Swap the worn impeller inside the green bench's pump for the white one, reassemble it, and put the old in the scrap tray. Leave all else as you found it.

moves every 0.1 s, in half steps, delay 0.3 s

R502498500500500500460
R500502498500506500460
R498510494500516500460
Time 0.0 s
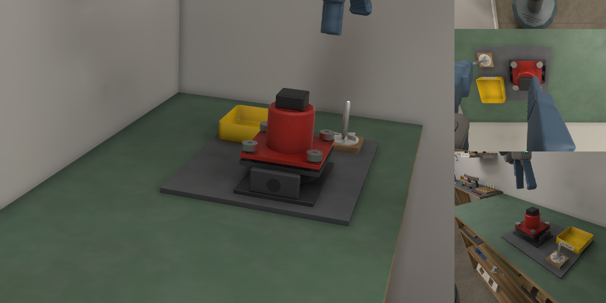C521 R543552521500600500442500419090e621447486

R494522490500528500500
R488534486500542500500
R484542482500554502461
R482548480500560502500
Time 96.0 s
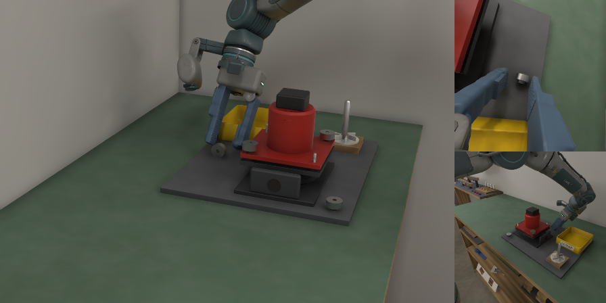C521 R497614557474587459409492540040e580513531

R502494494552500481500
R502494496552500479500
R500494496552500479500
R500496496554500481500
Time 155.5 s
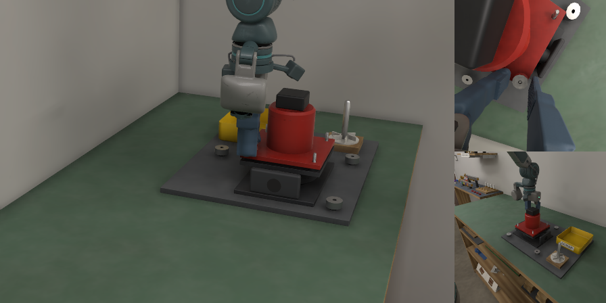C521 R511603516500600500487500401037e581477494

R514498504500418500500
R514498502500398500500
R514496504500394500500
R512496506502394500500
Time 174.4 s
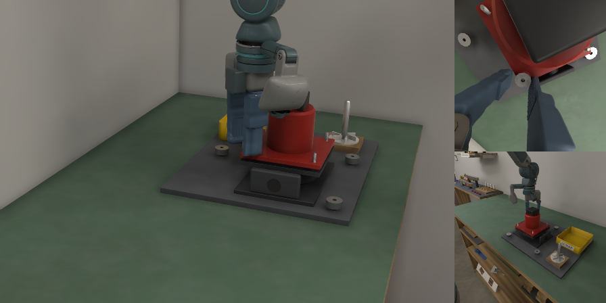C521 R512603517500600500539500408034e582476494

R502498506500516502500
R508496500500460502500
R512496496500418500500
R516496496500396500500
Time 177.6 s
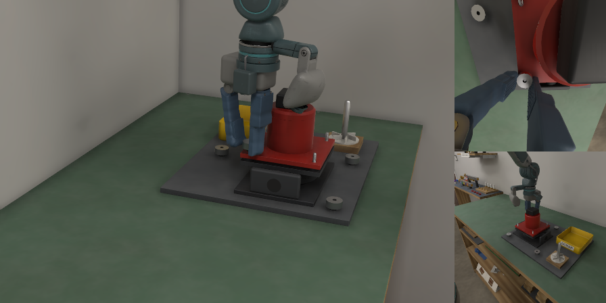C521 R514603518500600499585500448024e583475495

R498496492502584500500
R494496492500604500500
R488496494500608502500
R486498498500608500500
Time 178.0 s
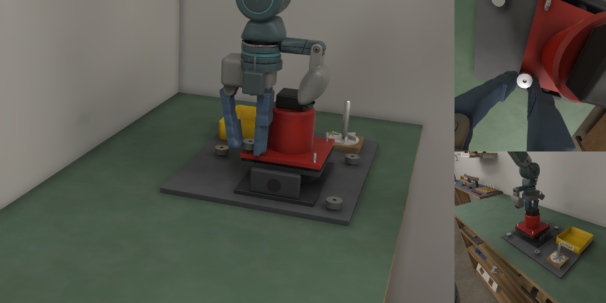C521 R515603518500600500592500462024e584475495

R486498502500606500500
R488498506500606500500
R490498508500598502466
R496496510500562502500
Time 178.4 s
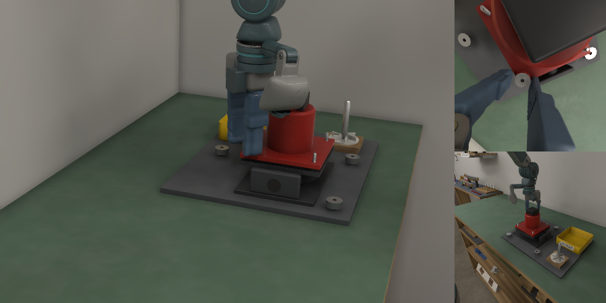C521 R512602517500600500539500408034e582476494

R502496508500516502500
R508496498500460500500
R512496496500416500500
R516496496500396500500
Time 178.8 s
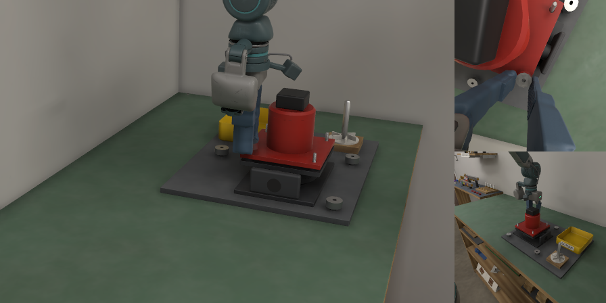C521 R510603518500600500475500403026e581478495

R516496498500394500500
R516496500502394500500
R516496502502394500500
R516496506500394500500
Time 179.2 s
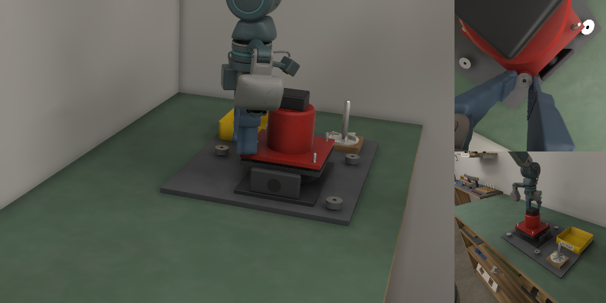C521 R511603517500600499523500403025e582477495

R514496508500402502500
R508496506502438502500
R504496504502476500500
hold
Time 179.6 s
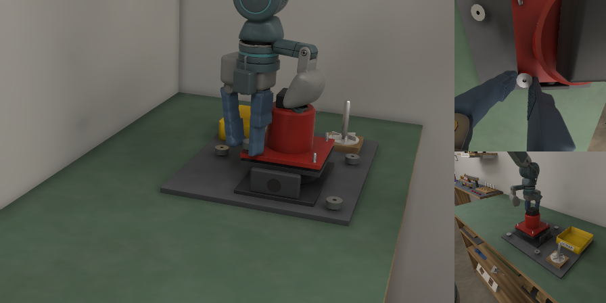C521 R514602518500600499585499448025e583475495

hold
R504496500500502502510
R506496500500508502509
R502496496500544500500
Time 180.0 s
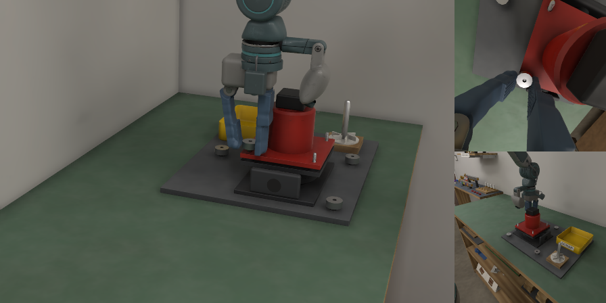C521 R515602518500600500596500474025e583475495

R496496492500584500500
R490498492500602500500
R488498496500606500500
R486498500500606500500
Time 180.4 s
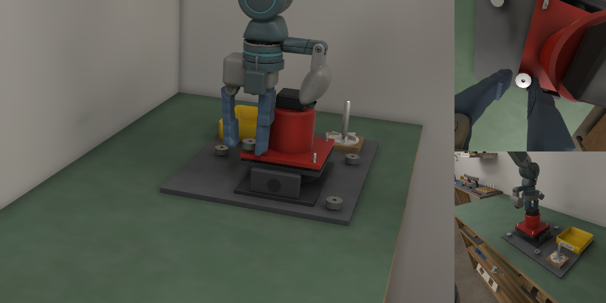C521 R515602518500600499592500461034e584475495

R486496502500606500500
R488496506500606500500
R492498508500600500466
R496498508500562500500
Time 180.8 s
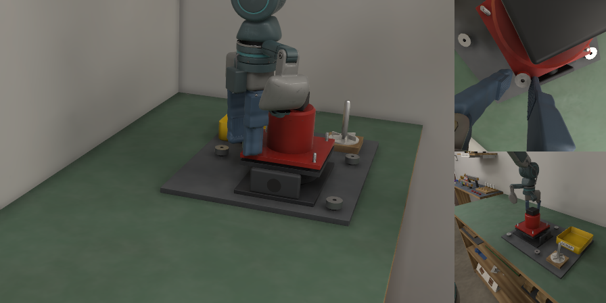C521 R512602517500600500539500408034e582476494

R502498506500516502500
R508496500500460502500
R512496496500416500500
R514496496500396500500
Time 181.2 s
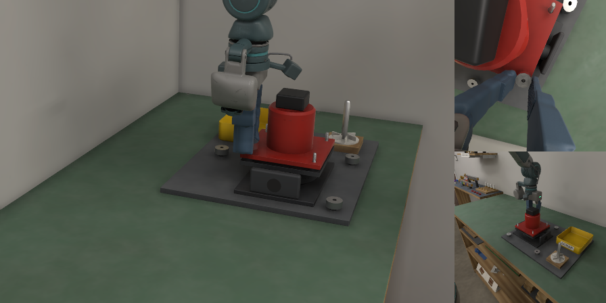C521 R510602518501600500474500403026e581478495

R516496498500392500500
R516496500500394500500
R516496502502394500500
R514496504502394500500
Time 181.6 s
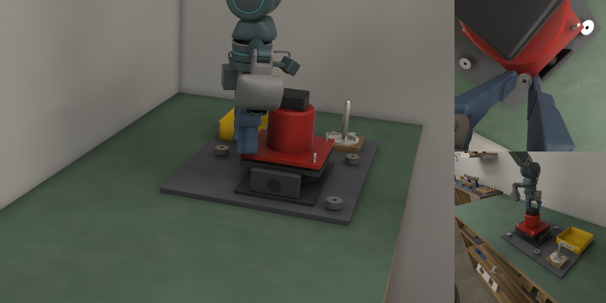C521 R511602517500600499523500403025e582477495

R514496506500402500510
R512496504500438502509
R508496500502484502500
R502496496502540500500
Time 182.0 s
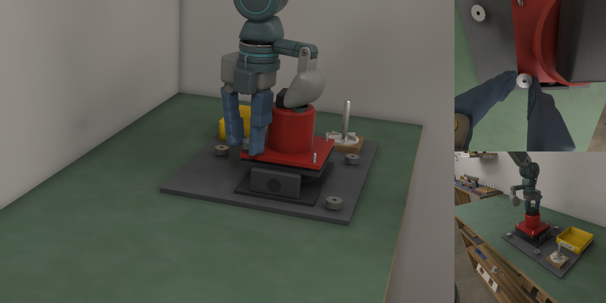C521 R514602518500600500585500448025e583475495

R494498492500584498500
R488498494500604500500
R488498496500606500500
R488496498500606500500
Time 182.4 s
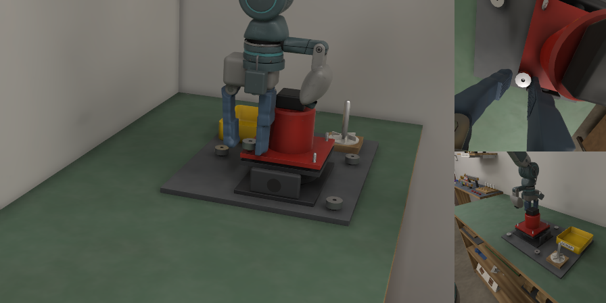C521 R515602518500600500592500461034e584474495

R488496502500606500500
R488498506500606500500
R490498508500598502466
R496498508500562502500
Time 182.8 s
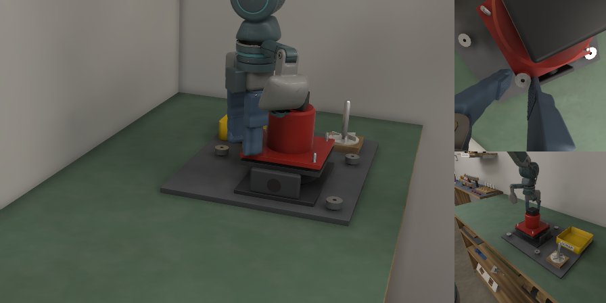C521 R512602517500600500539500408034e582476494

R502496506500516502500
R508496500500460500500
R512496496500416500500
R516496496500396500500
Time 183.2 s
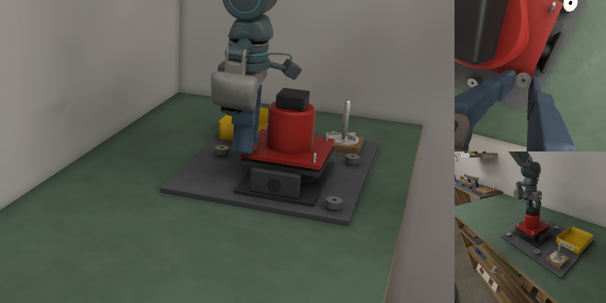C521 R510602518500600500474500403026e581478495

R516496498500392500500
R516496500500394500500
R516496502502394500500
R516496506502394500500
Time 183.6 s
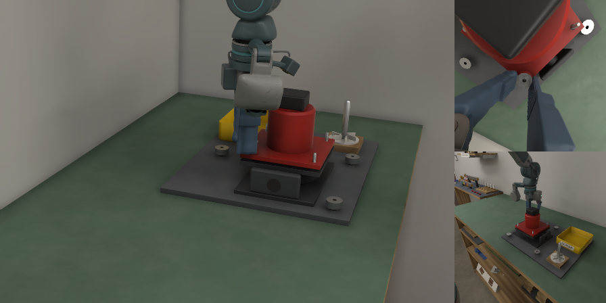C521 R511602517500600499523500403025e582477495

R514496508500402500510
R512496506500438502509
R508496502502484502500
R502496496502540500500
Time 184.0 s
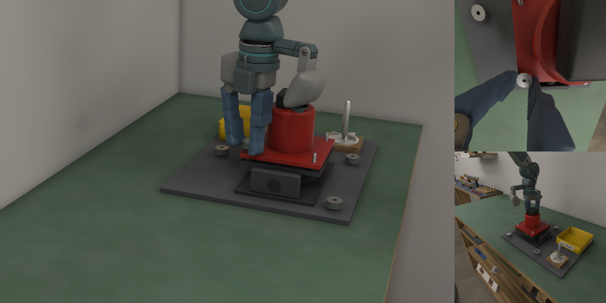C521 R514602518500600499585500448025e583475495

R494498492500584498500
R490498494500602500500
R488498496500606500500
R488498498500606500500
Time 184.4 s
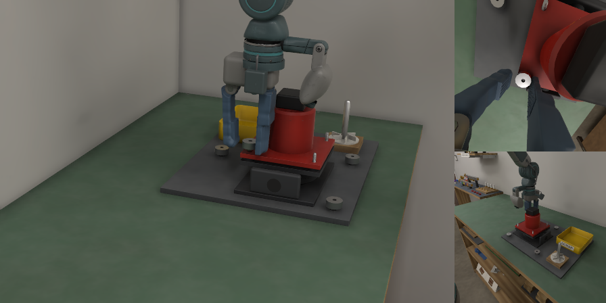C521 R515602518500600500592500461034e584474495

R486498502500606500500
R488496504500606500500
R490496506500600500466
R496498508500562502500
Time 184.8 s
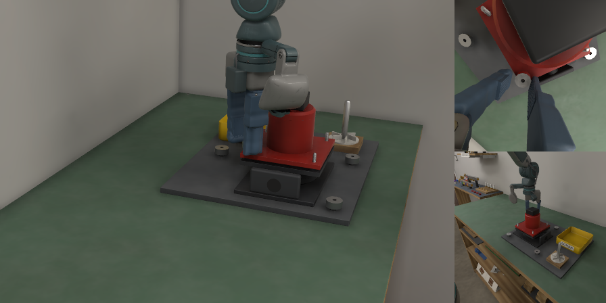C521 R512602517500600500539500408034e582476494

R502498508500516502500
R508496502500460502500
R512494496500416500500
R514494496500396500500
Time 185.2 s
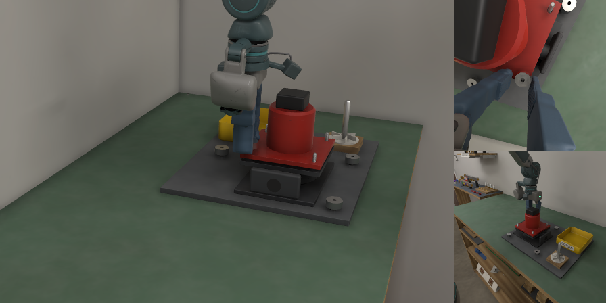C521 R510602518500600500474500403033e581478495

R516494498500392500500
R516496500502394500500
R514496502502394500500
R514494504500394500500
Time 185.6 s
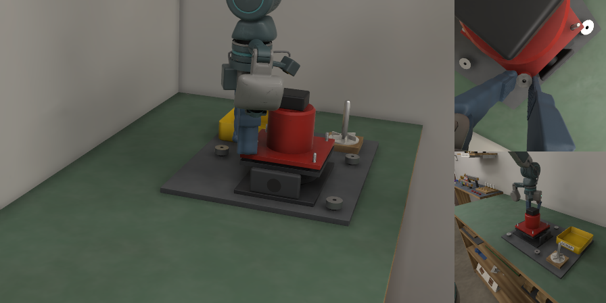C521 R511602517500600499523499403025e582477495

R512494506500400502510
R510496504502438502509
R508496502502484500500
R502496496500540500500
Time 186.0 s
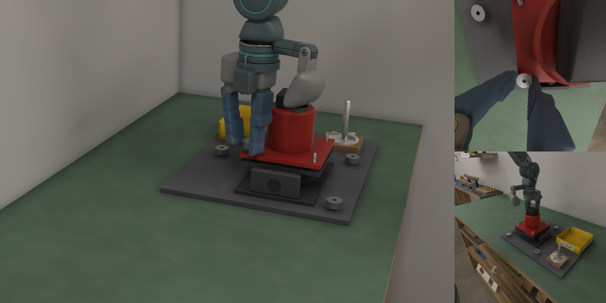C521 R514602518500600499585499448025e583475495

R494498494500584500500
R490498494500604500500
R488498496500606500500
R488496498500606500500
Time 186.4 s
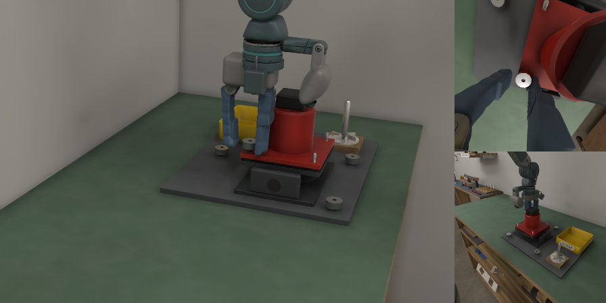C521 R515602518500600500592500461034e584474495

R488496500500606500500
R488496504498606500500
R490498508498598500500
R496498506500562500500
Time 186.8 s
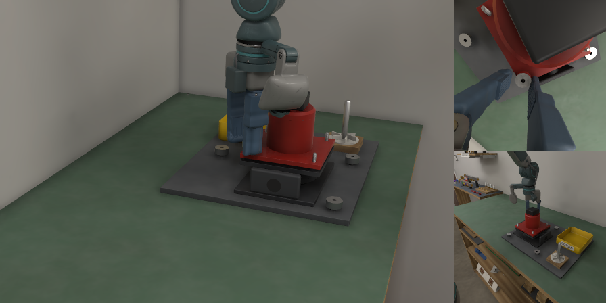C521 R512602517500600500539500408034e582476494

R500498502
R502496500500504502500
hold
hold
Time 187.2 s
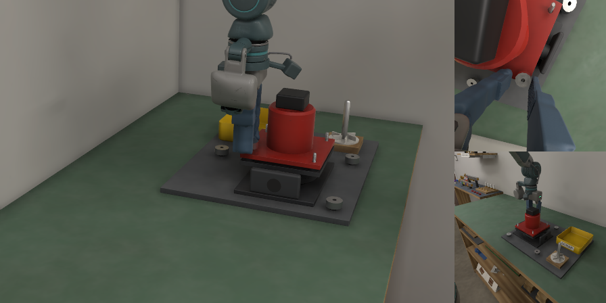C521 R510602518501600500474500403034e581478495

R504498504500498500465
R506498506500492500500
R508496502500456500500
R512496496502416500500
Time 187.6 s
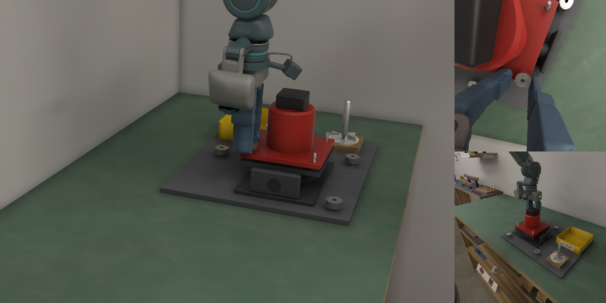C521 R510602518500600500473500404034e581478495

R514496496502396500500
R516496498502394500500
R516496500500394500500
R516496502500394500500
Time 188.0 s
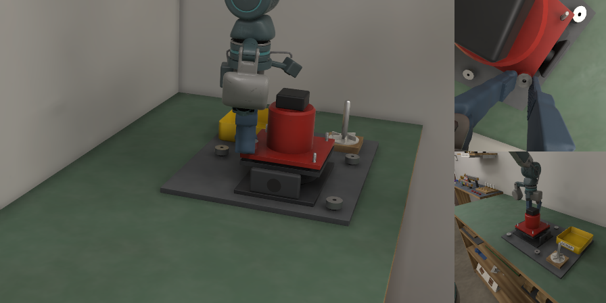C521 R511602518500600499503499400025e582477495

R514496506502394500500
R514496506502402500510
R512496504502438500509
R508496500500484500500
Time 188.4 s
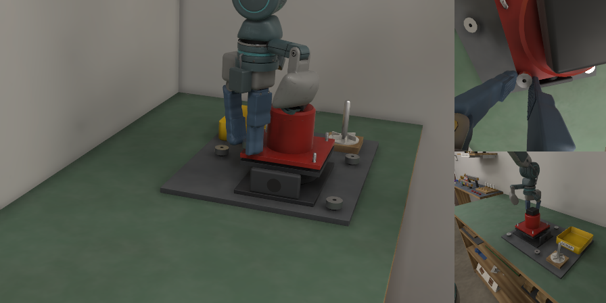C521 R514602517500600499573500432025e583475495

R502498496500540500500
R494498494500584500500
R490498494500602500500
R488498494500606500500
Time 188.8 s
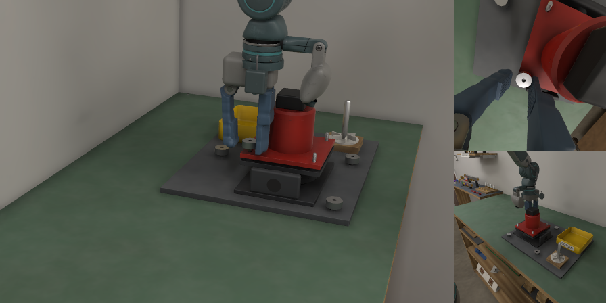C521 R516602518500600500596500471034e584474495

R488498498500606500500
R486496502500606500500
R488496506500606500500
R490496508500598500466
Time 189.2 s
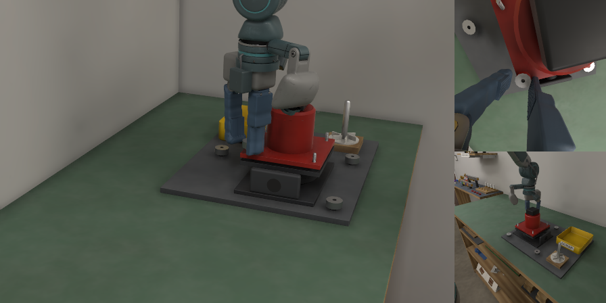C521 R513602517500600500556500417034e583476494

R496498508500562502500
R502498506500516502500
R508496498500460502500
R512496494500416500500
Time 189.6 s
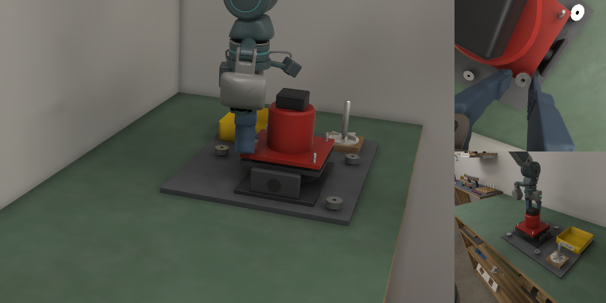C521 R510602518501600500483500401034e581478495

R516496494500398500500
R516496496502394500500
R516496500502394500500
R516496502502394500500
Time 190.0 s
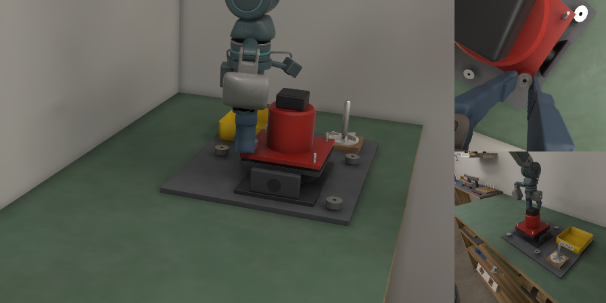C521 R511602518500600500504500400024e582477495

R516496504502394500500
R514496506502402500510
R512496504502438500500
R510496500502484500500
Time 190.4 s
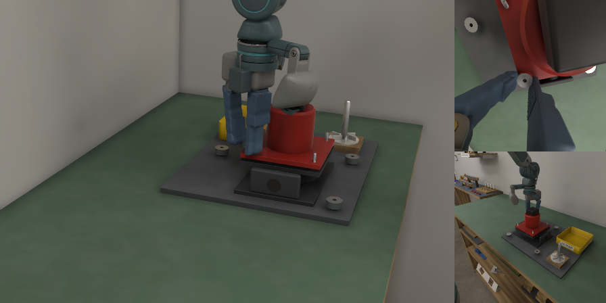C521 R513602517500600499573500432024e583475495

R502496496500540500500
R494498494500584500500
R490498494500604500500
R488498496500606500500
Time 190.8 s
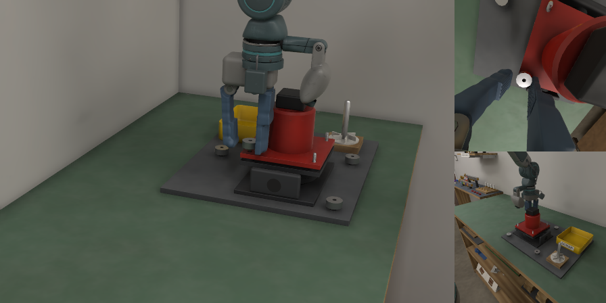C521 R516602518500600500596500472034e584474495

R488498498500606500500
R486498502500606500500
R488496506500606500500
R490496508500598502466
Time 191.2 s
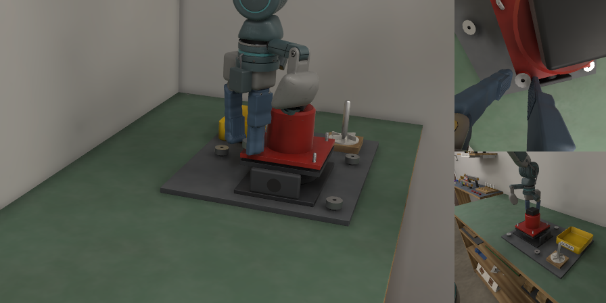C521 R513602517500600500556500417034e583475494

R496496508500562502500
R502498506500516500500
R508496498500460500500
R512496494500416502500
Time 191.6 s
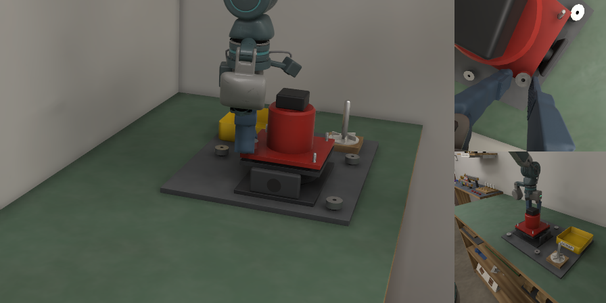C521 R510602518500600500483500401034e581477495

R514496494500396502500
R516496496502394500500
R516496500502394500500
R516498502500394500500
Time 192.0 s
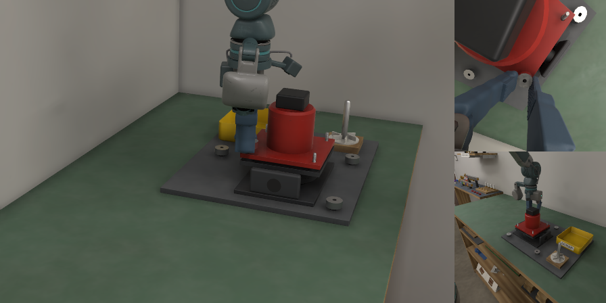C521 R511602518500600499504499400024e582477495

R514498504500394500500
R514496506500402500500
R510492504500438500500
R506490502
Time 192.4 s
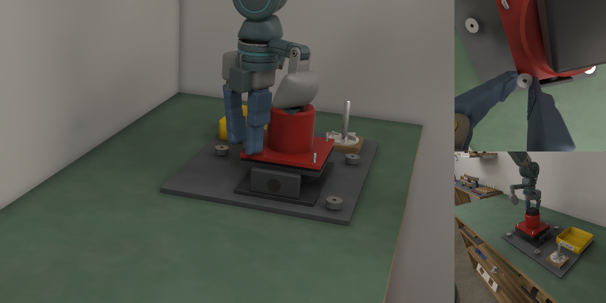C521 R514602518500600500574500432024e583475495

hold
R502496500500500500500
hold
hold
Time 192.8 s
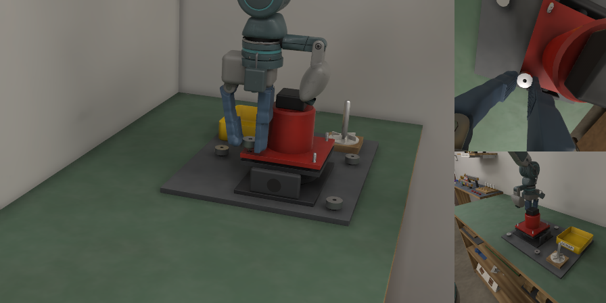C521 R515601518500600500596500473024e584474495

R504480500
R504464498
R504456492500502500500
R506462482500506500500
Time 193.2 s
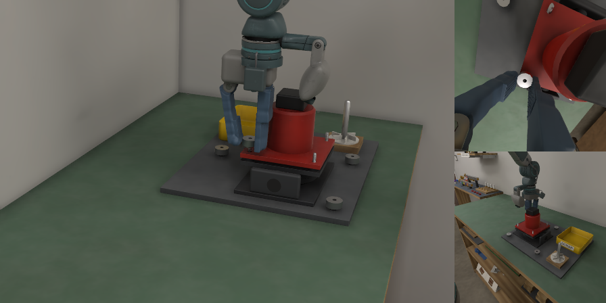C521 R515601518500600500596500473024e584474495

R507484466500512500500
R509506448500516500500
R511526430500522500500
R513532418500526500500
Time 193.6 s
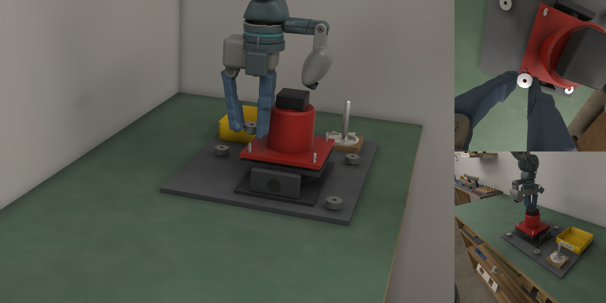C521 R515594516500600500596500471024e587470493

R515538414500528500500
R513542420498526500500
R511556438498520500500
R509568458498514500500
